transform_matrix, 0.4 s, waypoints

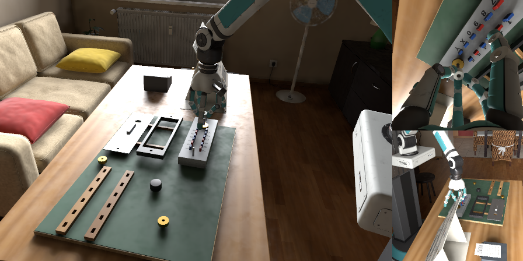R 598 -224 100, 0 0 -100, 99 -11 0, 16, tips 0 -14 147, 89 -29 145, 11 15 147, -9 13 146, -90 -29 145. Base. Camera 300 638 591, 30 -79 -53, -92 -38 5
matrix: 0.108 0.994 -0.005 0.598 0.994 -0.108 0.000 -0.224 0.000 -0.005 -1.000 0.100; gripper: 0.016; thumb: 0.000 -0.014 0.147; index: 0.089 -0.029 0.145; middle: 0.011 0.015 0.147; ring: -0.009 0.013 0.146; little: -0.090 -0.029 0.145
base: 0.000 0.000 0.000

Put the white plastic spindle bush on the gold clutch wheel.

matrix: 0.108 0.994 -0.005 0.597 0.994 -0.108 0.000 -0.224 0.000 -0.005 -1.000 0.092; gripper: 0.001; thumb: 0.000 -0.002 0.141; index: 0.089 -0.029 0.146; middle: 0.005 0.003 0.140; ring: -0.004 0.006 0.142; little: -0.089 -0.029 0.145
